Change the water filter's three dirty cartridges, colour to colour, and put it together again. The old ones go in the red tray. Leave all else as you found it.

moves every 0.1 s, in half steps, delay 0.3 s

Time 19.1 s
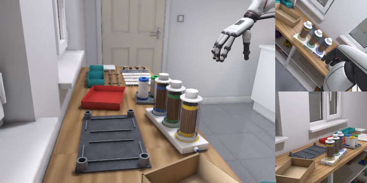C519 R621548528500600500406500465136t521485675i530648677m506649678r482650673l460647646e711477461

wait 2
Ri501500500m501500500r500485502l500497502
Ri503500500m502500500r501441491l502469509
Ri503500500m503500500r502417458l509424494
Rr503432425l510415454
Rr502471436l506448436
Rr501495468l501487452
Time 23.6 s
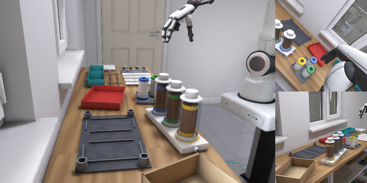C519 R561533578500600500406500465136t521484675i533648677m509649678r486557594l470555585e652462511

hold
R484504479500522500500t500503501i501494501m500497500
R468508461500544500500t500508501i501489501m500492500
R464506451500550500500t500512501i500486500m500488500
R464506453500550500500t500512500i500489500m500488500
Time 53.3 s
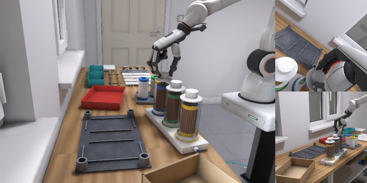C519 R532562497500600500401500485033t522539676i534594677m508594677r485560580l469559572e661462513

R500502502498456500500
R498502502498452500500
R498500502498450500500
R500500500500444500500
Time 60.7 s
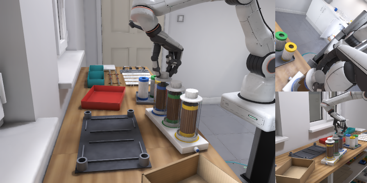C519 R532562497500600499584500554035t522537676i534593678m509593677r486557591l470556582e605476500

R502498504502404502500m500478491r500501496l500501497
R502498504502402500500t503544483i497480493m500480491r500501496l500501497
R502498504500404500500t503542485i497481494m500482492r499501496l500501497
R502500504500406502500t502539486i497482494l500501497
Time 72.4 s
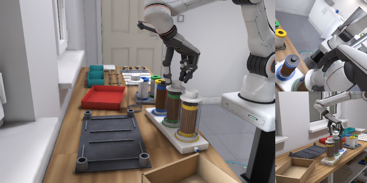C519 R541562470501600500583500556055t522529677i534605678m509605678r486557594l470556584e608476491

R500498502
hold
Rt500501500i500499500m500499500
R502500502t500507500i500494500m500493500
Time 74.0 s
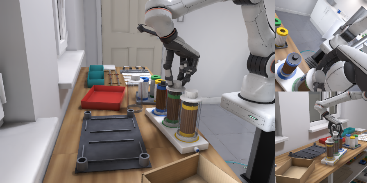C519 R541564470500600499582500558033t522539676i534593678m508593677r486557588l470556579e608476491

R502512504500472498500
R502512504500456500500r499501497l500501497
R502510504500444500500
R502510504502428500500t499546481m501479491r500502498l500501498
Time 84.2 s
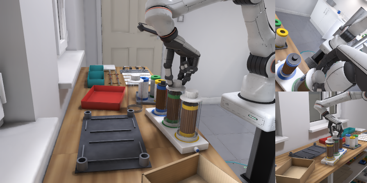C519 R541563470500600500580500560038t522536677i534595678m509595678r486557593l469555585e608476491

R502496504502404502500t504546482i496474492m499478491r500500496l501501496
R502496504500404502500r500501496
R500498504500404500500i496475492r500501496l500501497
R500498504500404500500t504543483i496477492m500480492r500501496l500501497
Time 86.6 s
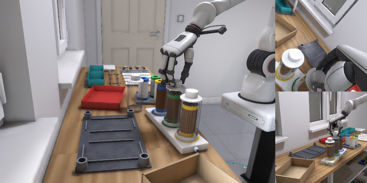C519 R541562470500600501415500447034t522538676i534593678m508593677r485561579l469560572e661462514

R500500500498452498500t503541485i497478493
R500500500498442498500
R500500500498432496500t502539486i497479493m499483493
R500500502498424496500t502537487i497480494
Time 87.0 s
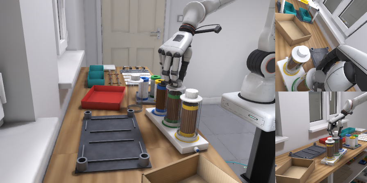C519 R541562470499600501437500422034t522538676i534593678m509593677r485561579l469560572e655462513

R500500502498414496500t502536488i497481494m499484494
R498500500500406496500m500484494
R498498500500404496500
R500498500500410496500t502535488
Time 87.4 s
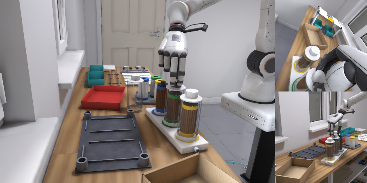C519 R541563470498600501486500401034t522538676i534593678m508593677r485561579l469560572e641462511

R500498500500422496500
R500498500500444496500
R500498500502472496500
hold
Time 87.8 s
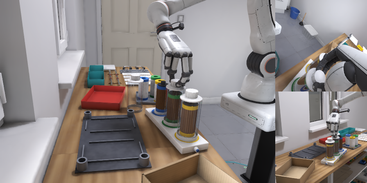C519 R541563470498600500553501415034t522538676i534593678m509593678r485561579l469560572e621467509

hold
R500496502500502498500t502530491i497484496m500487495
R500494502t501513497i499493498m500494498
R500494500500504500500t500499500i500500499m499500500
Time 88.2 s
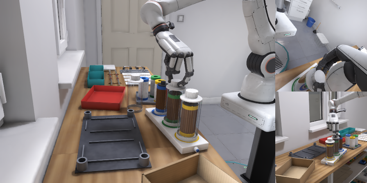C519 R541563470499600500568501427034t522538676i534593678m509593678r485561579l469560572e614470506

Rt500499500i500501500m500501500
Rt500499500i500501500m500501500
R502496502500506500500t500499500i500502500m500502500
R502498502500530500500t500496500i500504500m500504500r500500501l500500501
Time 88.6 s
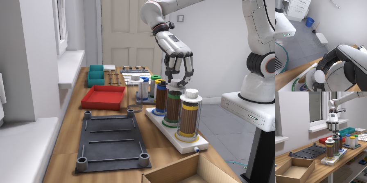C519 R541562470500600500567500425037t522536677i535595678m508595678r485561579l469560572e613470506

R502498502500558500500t499491500i499510500m500509500r500499502l500499502
R504498502500582500500i499508500r500497509l501497507
R504498502500596502500t500496500r500498506l502495507
R504498502498598504500l501498507
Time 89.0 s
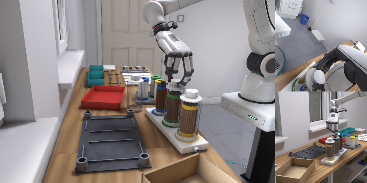C519 R541562470500600500554500416044t522533677i535599678m509599678r485561580l468560573e615469507

R502498502498594504500r501498505l500501504
R502498500498586504500l500501504
R502498500500574504500r500499504
R504498502500566504500r499500503
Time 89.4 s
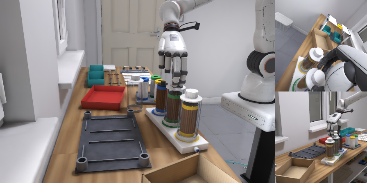C519 R541562470501600501489501401057t522527677i534605678m509605678r486558587l469555581e633463511

R502498502500560504500r499501502l501499501
R502498500500550504500r500501502
R502498500502542502500
R502498500502540502500
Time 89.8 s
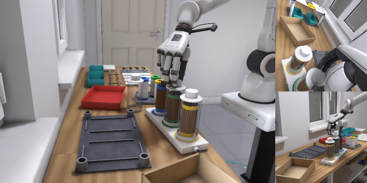C519 R541562470501600500438501421057t522527677i534605678m509605678r486556593l469556584e651462512

R500500500502540502500
R500500500500538502500
R500498502500538502500
R502498502502538502500
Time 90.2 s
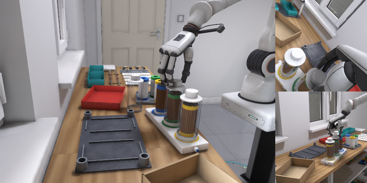C519 R541562470501600500416501446057t522527677i534605678m509605678r486557594l470555585e660462514

R500500500502536500500
R500500500502536500500
R500498502502538502500
R500498502502542502500
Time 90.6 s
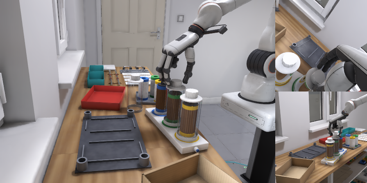C519 R541562470500600500404500472057t522527677i534605678m509605678r486557594l470555585e663462516

R500498500502546500500
R500500500502550500500
R500500502502552500500
R500500502502566500500
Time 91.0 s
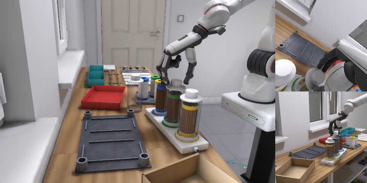C519 R541562470500600500400500502057t522527677i534605678m509605678r486557594l470555585e663462517

R500500500502586500500
R500500498502598498500
R500500500502604498500
R500500500502604498500
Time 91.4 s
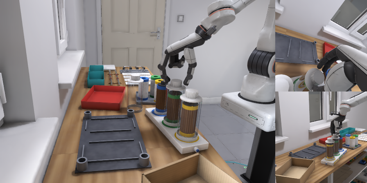C519 R541562470500600499411500546057t522527677i534605678m509605678r486557594l470555585e656462515

R502502500502604496500
R502502500502604496500
R502504500502604496500
R502502500500604496500
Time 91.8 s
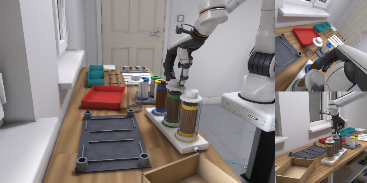C519 R541561470498600499469500595057t522527677i534605678m509605678r486557594l470555585e638463502

R502502500498604496500
R502502500498594496500
R502502500498580496500
R502500500498554498500
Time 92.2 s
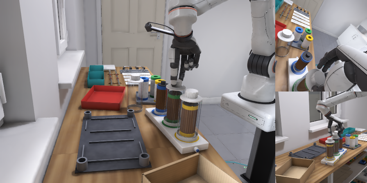C519 R541561470499600501545500589057t522527677i534605678m509605678r486557594l470555585e619470491

R502500502498524498500
hold
hold
R502498500498498500500i500499500m500499500
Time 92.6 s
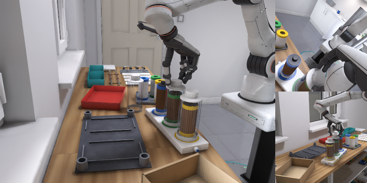C519 R541562470500600501583500556057t522527677i534605678m509605678r486557594l470555585e608476491

R502500500t500506500i500493500m500493500
R502502500500498500500t500512500i500488500m500488500
R502502500500498500500t500512500i500487500m500487500
Rt500510500i500494500m500494500
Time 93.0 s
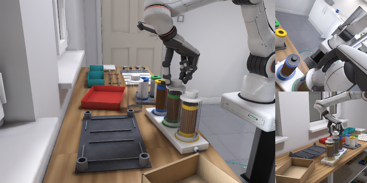C519 R541562470500600500583500556056t522528677i534605678m509604678r486557594l470555585e607476491

R502498502498498500500t500506498i499495498m500496498r500500499l500500499
R502500502500492500500t502525492i498487495m500488494r500500496l500501497
R502498502500472500500t504540485i497479493m499479491l501501496
R502496500500448500500t504545482i497477492m499478490r500500496l501501496
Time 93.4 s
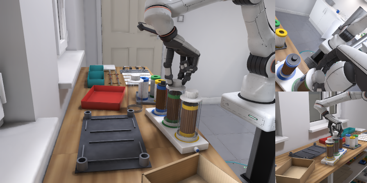C519 R541562470500600500582500557037t522537677i534595679m509595679r486557594l470555585e607476491

R502496502500426500500t504546482i497475492m499476490r500500496l501501496
R502496502500410502500r500500496
R502496504500404502500i496475492r500501496l500501497
R500496504500404500500t503545482r500501496l500501497
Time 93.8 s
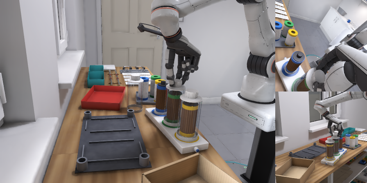C519 R541563470501600500564500577034t523539676i534594678m508594678r486557589l470557580e610475490

R500496502500404500500t503543483i496477493m500479491r500501496l500501497
R500498504500404502500t502541485i497478494m500480492r499501496l500501497
R500498504500406502500t502540485i497479493l500501497
R500498502500406502500t502539486i497480494m499481493r499502498
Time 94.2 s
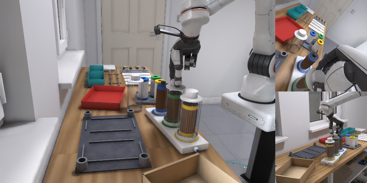C519 R541563470501600500496501600034t523538676i534594678m508593678r486558584l470558576e625468493

R500498504498406502500t502536487i497481494m499482493
R500500504498406500500t502535488i498482494m499483493r500502499
R500500504498416500500t501534489i498483495m500484494r500502499
R500500502498428502500
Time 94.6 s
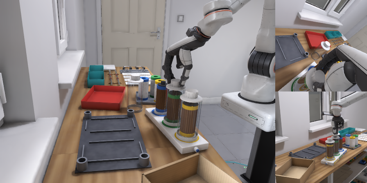C519 R541562469501600501431500572034t522538676i534593678m509593678r486559580l469559573e643462505

R500500502498436500500
R500500502498446500500
R500502502498458500500t502536488i497482495m499483493
R500502502498462500500t502537487m499482493
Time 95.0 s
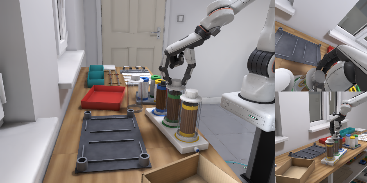C519 R541562470501600501402500519034t522538676i534593678m509594678r486561580l469559572e657462516

R502502502498462498500t502539486i497480494m500481492
R500502502498464498500t502540485m500481492
R500502502498464498500
R502502500498464498500
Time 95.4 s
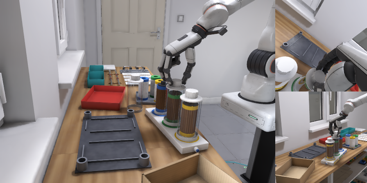C519 R541562470500600502401500485034t522538676i534593678m508593678r486561580l469559572e663462517

R502502500498464498500
R500502500498464498500t502540486
R500500500498462496500
R502500500498458496500t502539487
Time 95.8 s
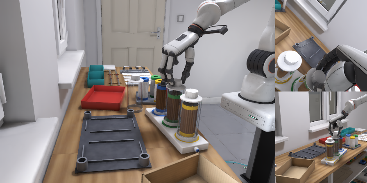C519 R541562470499600502408500461034t522538676i534593678m509593678r486561580l469559572e663462516

R502500500498454498500t502537487i497481494m500482493
R500500500498452498500t502536487m500483493
R500500500498450498500t502535488i497482494
R502500500500440498500i497483495
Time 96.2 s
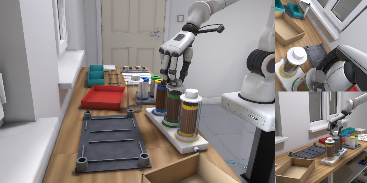C519 R541562470499600501426500433034t522538676i534593678m509594678r486561580l469559572e659462513

R502498500500432498500
R500498500500422498500
R500498500500412498500
R502498500500404498500
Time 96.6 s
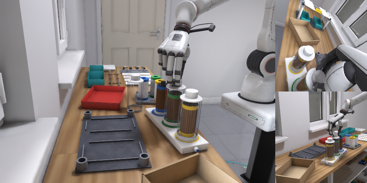C519 R541562470499600501460500408034t521538676i534593678m509593678r486561580l469559572e649462512

R500498500500404498500
R500498500500410496500
R500498500502424496500
R500498500502450498500
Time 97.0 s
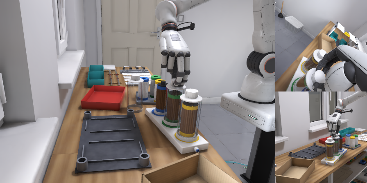C519 R541562470498600500526500403034t522538676i534593678m509593678r486561580l469559572e629464510

R502498500502478498500
Rt502538487i497481494m499482493
Rt502539486
hold
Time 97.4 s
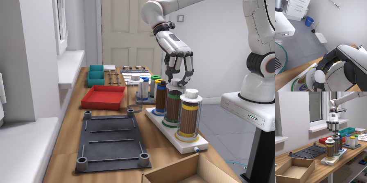C519 R541562470499600499567500426034t522538676i534593678m509593678r486561580l469559572e614470507

R502496500t501520495i498490498m500491497
R502492500t501500500i500499500m501500500
R502490500t500499500i500501500m500501500
R502492502500502502500t500499500i500502500m500501500
Rt500499500i500502500m500502500
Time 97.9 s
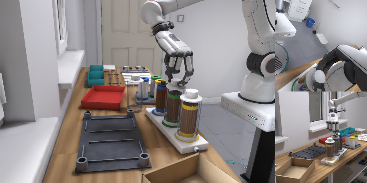C519 R541562470500600500568500426035t522537676i534594678m509594678r486561580l469559572e613470506

R502498502500502500500i500502500m500503500
R502500502500518500500t500493499i500507499m500508499r500497504l501498504
R502500502500544500500t499491500i500509500m500509500r500496505l500498504
R502498502500570500500t499494500r500498508l501496505
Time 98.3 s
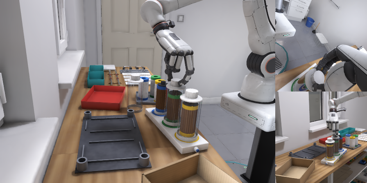C519 R541561470499600500567500426041t522534677i534596678m509596678r486561580l469559572e614470506

R502498502500590502500t500499500r500499505l501498507
R502498502500598502500t500501500r500500504
R504496502500598502500i499500500r500500503l500501504
R502496502500590504500r500500503l501500502
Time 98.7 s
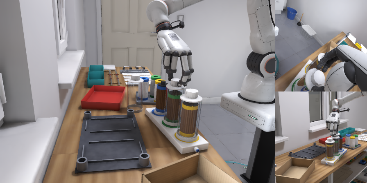C519 R541561470500600501534500406057t521526677i534605678m509605678r486558587l469555578e620467509

R502498500501578506500r500500503l501500502
R502498500500570504500r500500503
R502498500500564504500
R502498500500554504500
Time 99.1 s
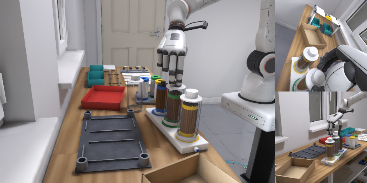C519 R541561470501600501466502406057t521527677i533605678m509605678r486557591l470555583e641462511

R502498502500546504500
R502498502500542502500
R502500500502540502500
R500500500502540502500
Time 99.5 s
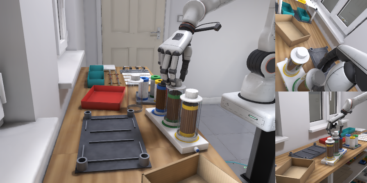C519 R541561470501600501429501430057t521527677i533605678m509605678r486557593l470555584e655462513

R500498500502540502500
R500498502502538502500
R500498502502538502500
R500498500500538502500
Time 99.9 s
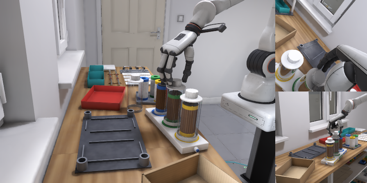C519 R541561470501600500411501455057t521527677i533605678m509605678r486557593l470555584e662462515

R500498500502538502500
R500500502502540500500
R500500502502546500500
R500500500502550500500
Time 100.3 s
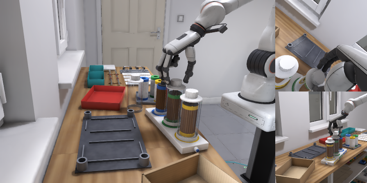C519 R541561470501600500401501483057t521527677i533605678m509605678r486557593l470555584e664463517

R498498500502550502500
R498498500502560500500
R500498500502580500500
R500500500502596500500
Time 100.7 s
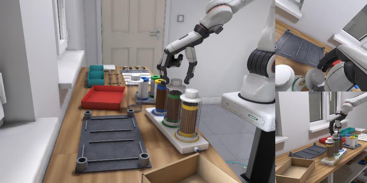C519 R541561470501600499402501518057t521527677i533605678m509605678r486557593l470555584e661462517

R500502500504600498500
R502502500502602496500
R502502498502604496500
R502502500502604498500
